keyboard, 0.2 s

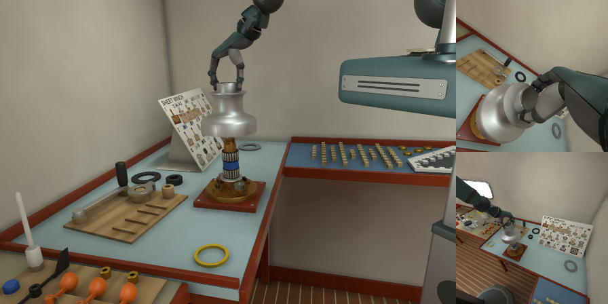R -6 78 849, 0 100 0, -87 0 49, 51, tips 15 12 125, 21 78 126, 4 77 126. Base. Camera 408, -1 30 95, 100 4 0

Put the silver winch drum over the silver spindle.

> f17 w1 x15
